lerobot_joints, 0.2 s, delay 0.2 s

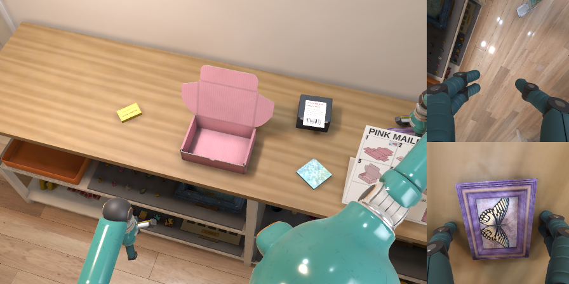R joints 30 111 -80 77 139 -43 -8, 197 -723 14, 0 -1 -100, 80 -60 0, 126, tips 0 -73 145, 12 72 146, -12 71 146. L joints 72 78 -50 113 92 -94 21, 433 297 170, 2 0 -100, -86 51 -2, 53, tips 0 35 145, 12 -35 147, -12 -35 147. Torso joints 468. Base. Camera -114 365 1459, 44 -31 -84, -62 -79 -4
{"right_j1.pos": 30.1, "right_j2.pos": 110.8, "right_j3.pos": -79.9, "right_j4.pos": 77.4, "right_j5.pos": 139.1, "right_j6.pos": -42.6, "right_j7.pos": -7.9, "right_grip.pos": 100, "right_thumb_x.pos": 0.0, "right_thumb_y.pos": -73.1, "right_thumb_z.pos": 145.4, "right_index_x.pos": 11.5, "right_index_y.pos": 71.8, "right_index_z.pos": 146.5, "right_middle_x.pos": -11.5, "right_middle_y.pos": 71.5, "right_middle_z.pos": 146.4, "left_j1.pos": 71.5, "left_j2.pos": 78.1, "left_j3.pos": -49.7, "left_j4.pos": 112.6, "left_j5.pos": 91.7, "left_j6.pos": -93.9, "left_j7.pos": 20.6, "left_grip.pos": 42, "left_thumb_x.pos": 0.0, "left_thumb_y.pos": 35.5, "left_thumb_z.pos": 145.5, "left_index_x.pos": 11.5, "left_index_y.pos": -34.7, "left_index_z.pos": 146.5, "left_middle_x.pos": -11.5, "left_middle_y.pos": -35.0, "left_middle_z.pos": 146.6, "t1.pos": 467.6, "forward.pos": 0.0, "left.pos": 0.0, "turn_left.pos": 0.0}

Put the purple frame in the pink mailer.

{"right_j1.pos": 30.0, "right_j2.pos": 110.9, "right_j3.pos": -80.0, "right_j4.pos": 77.8, "right_j5.pos": 139.3, "right_j6.pos": -42.3, "right_j7.pos": -7.9, "right_grip.pos": 74, "right_thumb_x.pos": 0.0, "right_thumb_y.pos": -57.3, "right_thumb_z.pos": 145.0, "right_index_x.pos": 11.5, "right_index_y.pos": 50.0, "right_index_z.pos": 146.2, "right_middle_x.pos": -11.5, "right_middle_y.pos": 49.9, "right_middle_z.pos": 146.4, "left_j1.pos": 71.6, "left_j2.pos": 78.0, "left_j3.pos": -49.6, "left_j4.pos": 112.7, "left_j5.pos": 91.7, "left_j6.pos": -94.0, "left_j7.pos": 20.7, "left_grip.pos": 42, "left_thumb_x.pos": 0.0, "left_thumb_y.pos": 35.3, "left_thumb_z.pos": 145.4, "left_index_x.pos": 11.5, "left_index_y.pos": -35.2, "left_index_z.pos": 146.7, "left_middle_x.pos": -11.5, "left_middle_y.pos": -35.0, "left_middle_z.pos": 146.4, "t1.pos": 467.5, "forward.pos": -0.1, "left.pos": -0.1, "turn_left.pos": 0.0}
